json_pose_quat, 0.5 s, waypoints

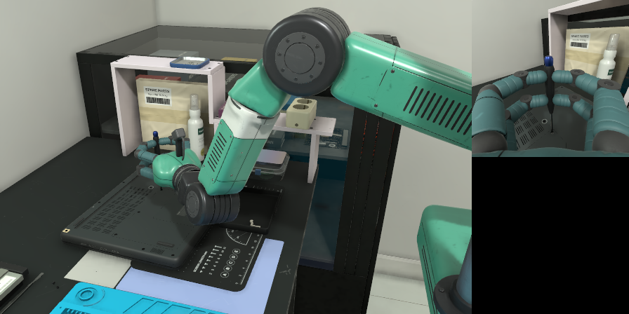R 287 698 907, 68 73 1, 73 -68 0, 5, tips 19 -11 130, 18 10 130, -18 10 130, -18 -11 130. Camera -444 314 1280, 87 24 -44, 27 -96 0
{"arm": {"position": [0.287, 0.698, 0.907], "rotation": [0.285, -0.646, -0.280, -0.650], "gripper": 0.005, "thumb": [0.019, -0.011, 0.130], "index": [0.018, 0.010, 0.130], "middle": [-0.018, 0.010, 0.130], "ring": [-0.018, -0.011, 0.130]}}

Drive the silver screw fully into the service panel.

{"arm": {"position": [0.289, 0.695, 0.905], "rotation": [0.157, -0.689, -0.153, -0.691], "gripper": 0.000, "thumb": [0.019, -0.001, 0.124], "index": [0.018, -0.009, 0.115], "middle": [-0.018, -0.010, 0.115], "ring": [-0.019, 0.009, 0.115]}}
